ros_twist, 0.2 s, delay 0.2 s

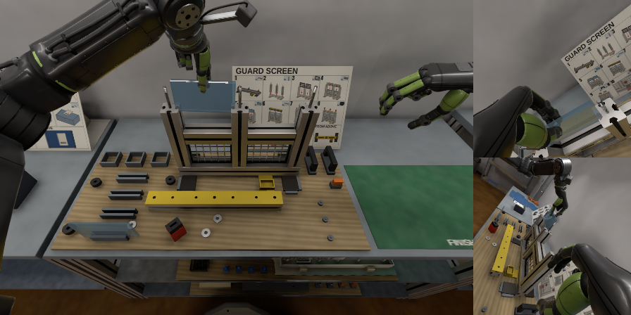R 464 -341 342, 12 32 -94, 33 88 34, 53, tips 15 13 124, 23 81 125, 6 80 125, -10 40 66, -21 39 60. L 570 77 353, 1 2 -100, -100 -6 -1, 3, tips 16 -37 125, 25 -54 127, 7 -56 125, -10 -43 56, -22 -42 51. Base. Head 0 49. Camera 102 -2 625, 66 0 -75, 0 -100 0

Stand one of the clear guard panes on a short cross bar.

right_twist: {linear: {x: 0.000, y: 0.000, z: 0.000}, angular: {x: 0.00, y: 0.00, z: 0.00}}
right_gripper: {position: 0.053}
right_thumb: {thumb_x: 0.000, thumb_y: 0.000, thumb_z: 0.000}
right_index: {index_x: 0.000, index_y: 0.000, index_z: 0.000}
right_middle: {middle_x: 0.000, middle_y: 0.000, middle_z: 0.000}
right_ring: {ring_x: 0.000, ring_y: 0.000, ring_z: 0.000}
right_little: {little_x: 0.000, little_y: 0.000, little_z: 0.000}
left_twist: {linear: {x: -0.001, y: 0.002, z: -0.026}, angular: {x: 0.00, y: 0.00, z: 0.00}}
left_gripper: {position: 0.000}
left_thumb: {thumb_x: 0.000, thumb_y: 0.000, thumb_z: 0.000}
left_index: {index_x: 0.000, index_y: 0.000, index_z: 0.000}
left_middle: {middle_x: 0.000, middle_y: 0.000, middle_z: 0.000}
left_ring: {ring_x: 0.000, ring_y: 0.000, ring_z: 0.000}
left_little: {little_x: 0.000, little_y: 0.000, little_z: 0.000}
cmd_vel: {linear: {x: 0.000, y: 0.000}, angular: {z: 0.00}}
head: {pan: 0.00, tilt: 0.00}
